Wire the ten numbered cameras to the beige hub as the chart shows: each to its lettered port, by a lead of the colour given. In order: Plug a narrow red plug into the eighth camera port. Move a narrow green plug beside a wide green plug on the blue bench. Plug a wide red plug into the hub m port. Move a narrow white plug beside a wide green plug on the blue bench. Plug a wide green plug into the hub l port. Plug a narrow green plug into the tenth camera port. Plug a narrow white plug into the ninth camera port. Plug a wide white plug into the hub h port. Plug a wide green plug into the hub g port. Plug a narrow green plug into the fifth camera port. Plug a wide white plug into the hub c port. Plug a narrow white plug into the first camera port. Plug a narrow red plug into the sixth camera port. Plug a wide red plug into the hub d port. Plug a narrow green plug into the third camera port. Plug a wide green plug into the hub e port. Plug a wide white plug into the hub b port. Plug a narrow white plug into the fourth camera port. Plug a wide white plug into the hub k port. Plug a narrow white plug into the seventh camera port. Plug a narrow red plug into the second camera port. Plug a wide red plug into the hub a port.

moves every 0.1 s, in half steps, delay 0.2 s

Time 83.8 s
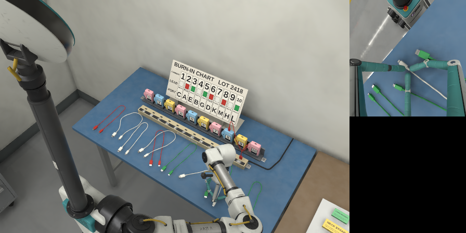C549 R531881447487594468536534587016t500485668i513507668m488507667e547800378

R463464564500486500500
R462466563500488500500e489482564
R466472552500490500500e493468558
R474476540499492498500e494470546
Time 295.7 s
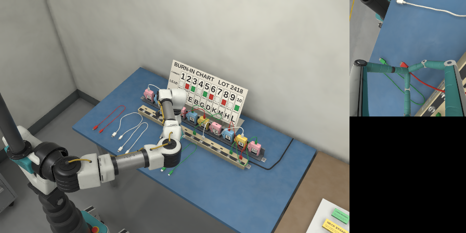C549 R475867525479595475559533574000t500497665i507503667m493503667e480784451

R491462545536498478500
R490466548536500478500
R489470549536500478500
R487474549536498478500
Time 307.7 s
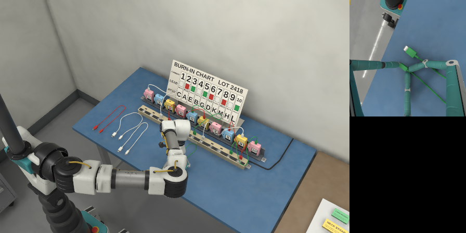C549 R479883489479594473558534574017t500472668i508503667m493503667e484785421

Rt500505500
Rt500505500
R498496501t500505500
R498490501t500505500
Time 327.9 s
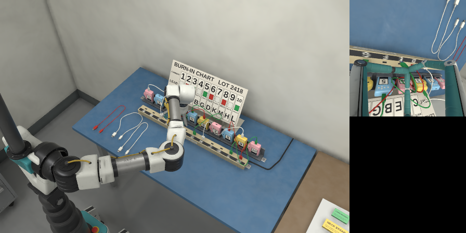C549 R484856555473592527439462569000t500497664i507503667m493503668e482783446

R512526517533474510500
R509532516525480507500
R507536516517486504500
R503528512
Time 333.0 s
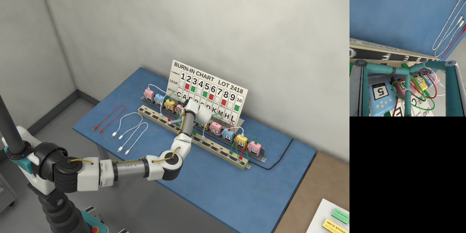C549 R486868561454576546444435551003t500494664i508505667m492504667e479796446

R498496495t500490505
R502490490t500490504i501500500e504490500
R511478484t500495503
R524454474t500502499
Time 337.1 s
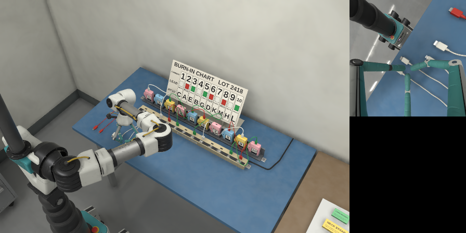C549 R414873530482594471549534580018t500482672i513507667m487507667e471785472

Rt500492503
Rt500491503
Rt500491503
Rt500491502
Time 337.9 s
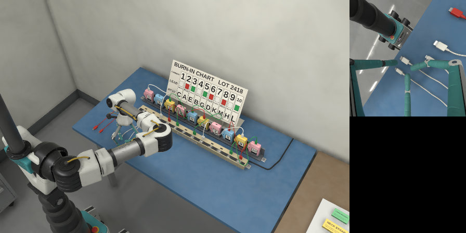C549 R414873530482594471549534580033t500461679i513507667m487507667e471785472

R483530492500498500500t500497502
R474558485500496500500t500497502
R474558485t500497502
R485540491t500497502
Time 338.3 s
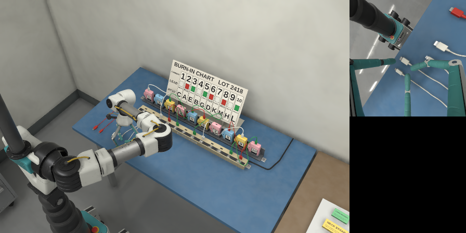C549 R413876529482594471548534581035t500457681i513507667m487507667e470787473

R495518498t500496502
Rt500496502
R497502499t500496502
Rt500496502
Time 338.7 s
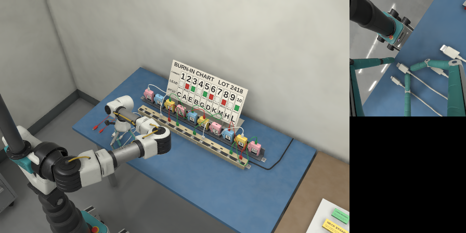C549 R411883528482594471548534581038t500452684i513506667m487506667e469791473

Rt500496502
Rt500516493i498500501m502500501
R497500499t500520486i496499501m504499501
R497498499t500517486
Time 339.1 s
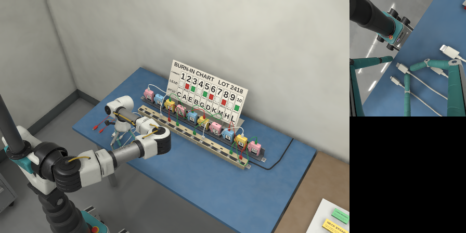C549 R411883528483594471548534581038t500452685i512506667m487506666e469791473

R498498501t500508489i496499501m504499501
Rt500505495i496498501m504498501
Rt500504497i496498500m504498500
R500500500t500504499i499500500m501500500
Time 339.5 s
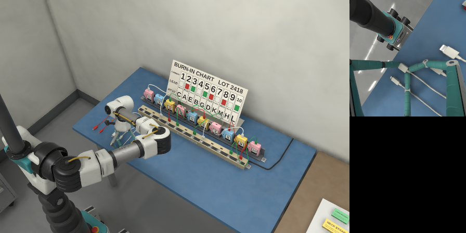C549 R411883528482594471548534581019t500470669i508504667m492504667e469791473

R501500502t500505500i500501500m500501500
Rt500505500
R499494503t500505500
R498488501t500505500m500501500
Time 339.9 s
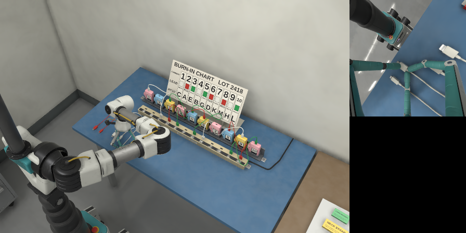C549 R411883529482594471548534581014t500476668i507503668m493503667e469791473

R498478501t500505500
R498468501t500505500
R500456504t500505500
R501448508t500505500e503470503
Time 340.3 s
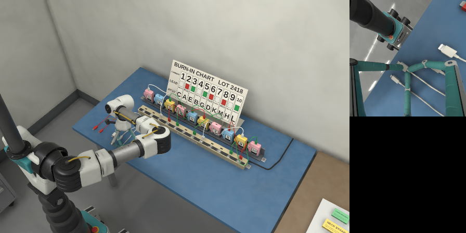C549 R411880529482594471548534581010t500483667i507504668m492504668e469789473

R505446511t500505500e502468505
R506452513t500505500
R504466509t500505500
Rt500505500
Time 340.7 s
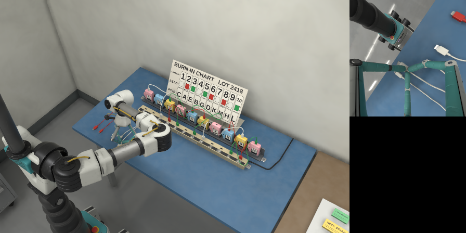C549 R412871531482594471548534581005t500490667i507504668m492504668e470784474

Rt500505500
R498498501t500501500i498499499m502499499
Rt500502498i494497497m506497497
Rt500505495i491495494m509495494
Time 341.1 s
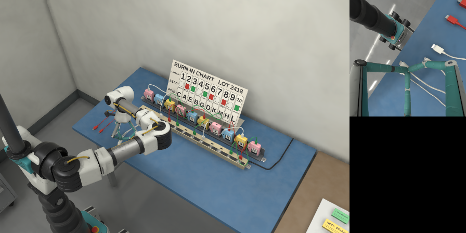C549 R413869531482594471548534581002t500495668i508504668m492504668e470783474

Rt500506495i490494493m510495493
Rt500506497i489494494m511495494
Rt500505497
R499494503501498497500
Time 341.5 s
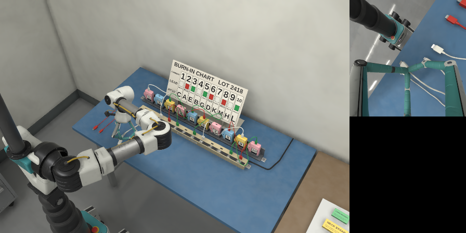C549 R413869531482594471548534581000t500497665i507503667m493503667e470783474

R511478515511500491500
R523460532523502483500
R535450544532504479500
R540454550536502478500
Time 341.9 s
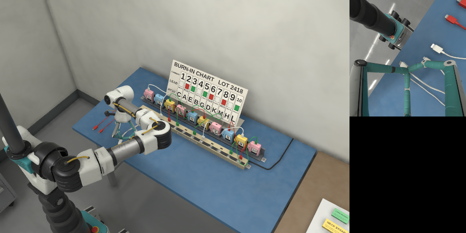C549 R415866534487596476549527583000t500497665i507503668m493503668e471781473

R544462555536502478500
R545468557533502477500
R548470560533504477500e509482485
R547474562535504476500e506486489
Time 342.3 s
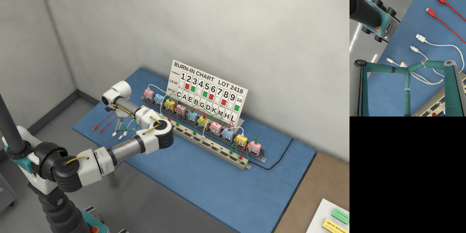C549 R423860544498600495552505585000t500497665i507503668m493503668e473776470

R549478562535502476500e507494486
R549482562536502478500e507502486
R549486562536502478500
R550490563535504476500
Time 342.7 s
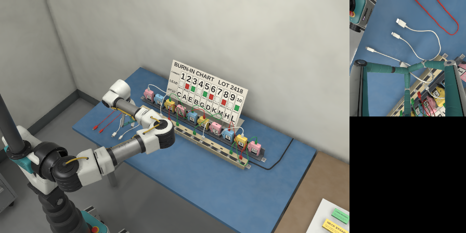C549 R433856556513598516553480583000t500497665i507503668m493503668e474774469

R550494563535502476500
R550498563535502476500
R550506563536502478500e500534496
R549516562535504476500e497540499
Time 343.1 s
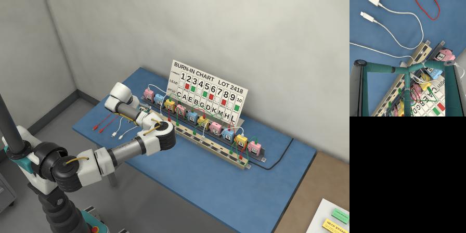C549 R443854569526590536549456575000t500497665i507503668m493503668e474778468

R545528559534502478500e494548501
R539540555529502481500e492554501
R531546541519500487500e491548504
R519546529510500493500e490538507
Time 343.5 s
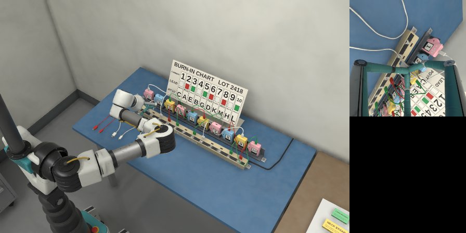C549 R453857582538576552543435562000t500497665i507503668m493503668e473785468

R508530514
hold
hold
hold
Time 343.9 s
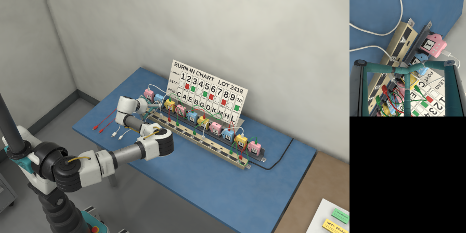C549 R457864587542571557541430558000t500497665i507503668m493503668e471790470

hold
hold
hold
hold
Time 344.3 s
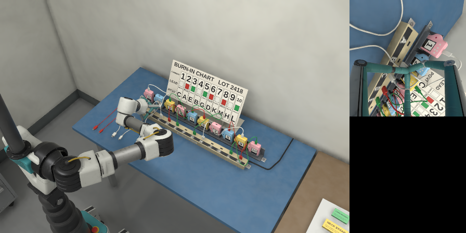C549 R457864587542571557541430558000t500497665i507503668m493503668e472790469

hold
hold
hold
hold
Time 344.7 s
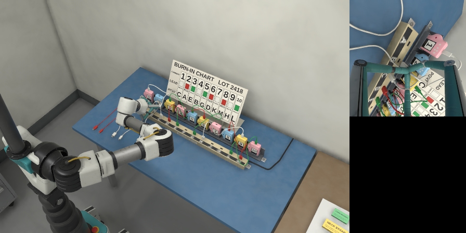C549 R457864587541571557541430558000t500497665i507503668m493503668e472790469

hold
hold
hold
hold
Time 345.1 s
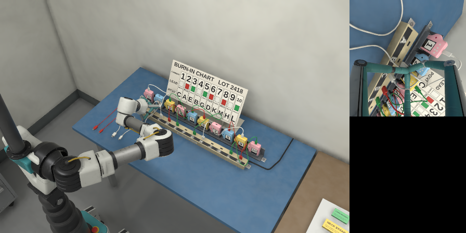C549 R457864587541571557541430558000t500497665i507503668m493503668e472790469

hold
hold
hold
hold
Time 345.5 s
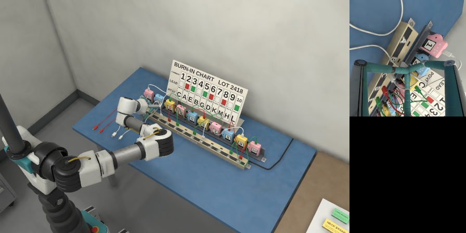C549 R457864587542571557541430558000t500497665i507503668m493503668e472790469

hold
R498500501503506501500
R498502501503510503500
R498504501506514504500
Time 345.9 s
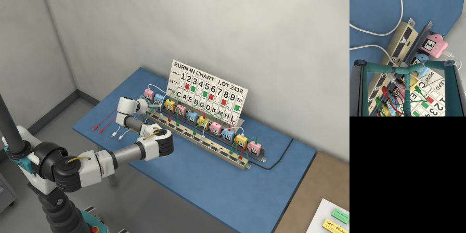C549 R457864587542571557542429557000t500497665i507503668m493503668e471790469

R498504501507514506500
R498504501
R498504501
R497502499500502500500
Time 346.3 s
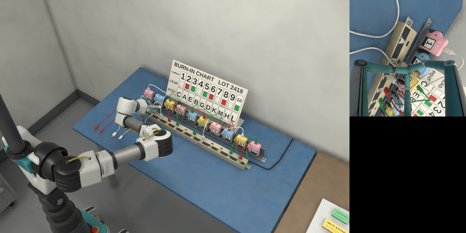C549 R457865587544570556548429552000t500497665i507503668m493503668e470793470

R497502499
hold
hold
hold
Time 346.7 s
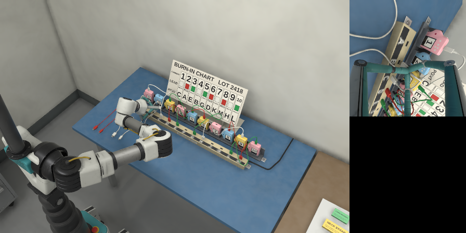C549 R458865587545570556548429551000t500497665i507503668m493503667e470793471

hold
hold
hold
hold
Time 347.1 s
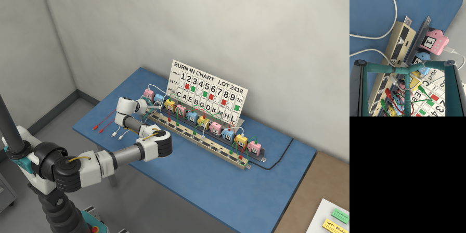C549 R458865587545570555549429551000t500497665i507503668m493503667e470793471

hold
hold
hold
hold
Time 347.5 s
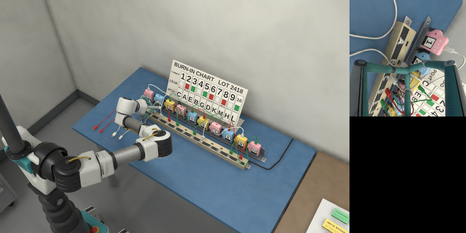C549 R458865587545570555549429551000t500497665i507503668m493503667e470793471

hold
R495498498
R495494498
R494494496502500499500
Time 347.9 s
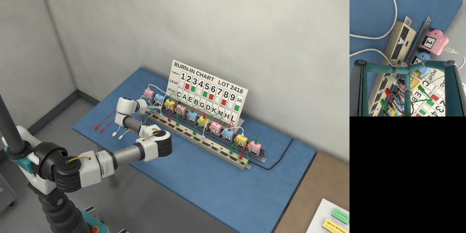C549 R458865587545570555549429551000t500497665i507503668m493503667e470793471

R493494494
hold
R496498495
R497504499
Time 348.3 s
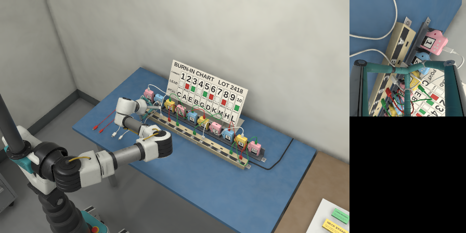C549 R457865586545570556548429551000t500497665i507503668m493503668e470793470

R497508499
hold
R497506499
hold
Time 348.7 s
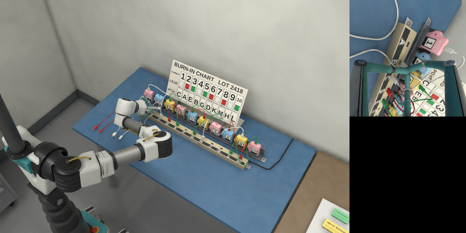C549 R457865586545570556548428550000t500497664i507503668m493503667e470794470

hold
hold
hold
hold
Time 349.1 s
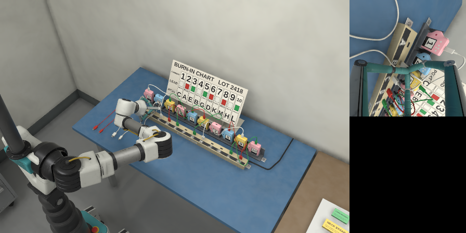C549 R457866586545570556548428550000t500497664i507503668m493503667e470794470

hold
hold
hold
hold
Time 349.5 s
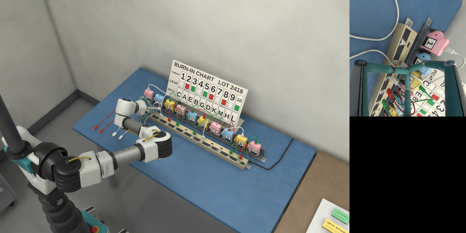C549 R457866586545570556548428550000t500497664i507503668m493503667e470794470

hold
hold
hold
hold
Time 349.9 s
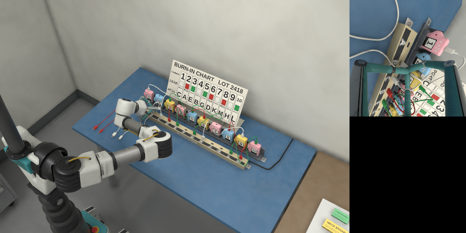C549 R457866586545570556548428550000t500497664i507503668m493503667e470794470

R497508499
R497512499
R498518496
R498520496
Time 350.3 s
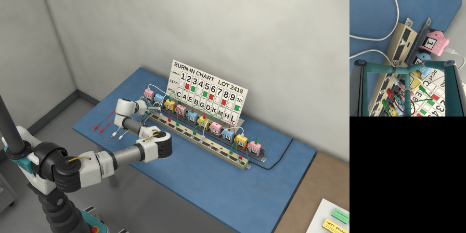C549 R457866586545570556548428550000t500498664i507503668m493504667e470795470

R498524496
R497524497e499506498
hold
R499518498
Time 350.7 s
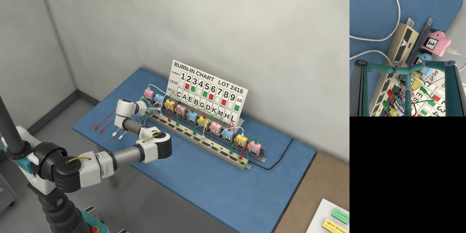C549 R457867586545569556548428550000t500498663i507505667m493505667e470796470

hold
hold
hold
hold
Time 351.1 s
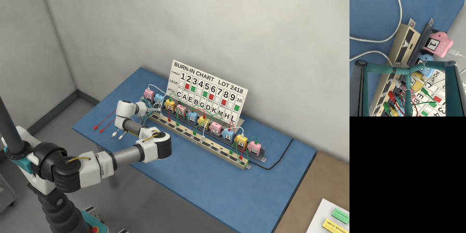C549 R457868586545569556548428550000t500498663i507505667m493505667e470795470

hold
hold
hold
hold
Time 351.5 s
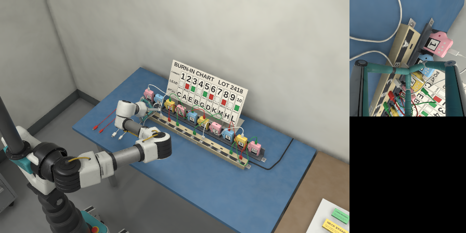C549 R457868586545569556548428550000t500498663i507505667m493505667e470795470

hold
hold
hold
hold
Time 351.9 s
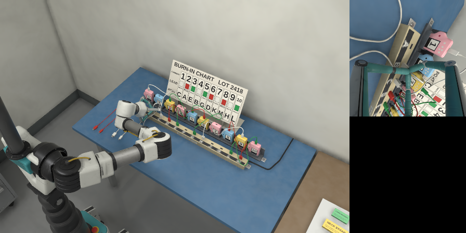C549 R457868586545569556548428550000t500498663i507505667m493505667e470795470

hold
hold
hold
hold
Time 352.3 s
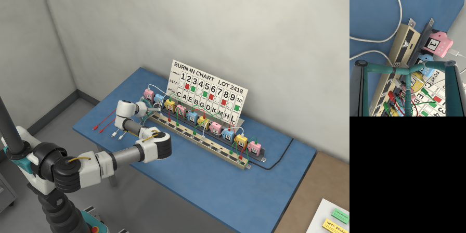C549 R457868586545569556548428550000t500498663i507505667m493505667e470795470

hold
hold
hold
hold
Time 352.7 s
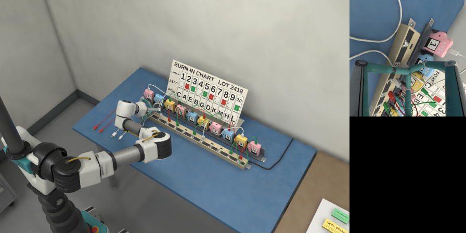C549 R457868586545569556548428550000t500498663i507505667m493505667e470795470

hold
hold
hold
hold
